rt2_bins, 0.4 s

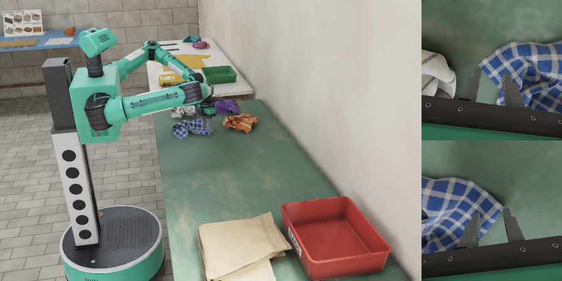R 586 89 44, 1 -1 -100, 45 -89 1, 36. L 558 280 46, 0 0 -100, -7 -100 0, 34. Base. Camera 289 -1908 968, 14 88 -45, 98 -17 -3

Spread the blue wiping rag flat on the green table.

0 128 128 106 128 128 128 172 128 128 106 128 128 128 175 128 128 128
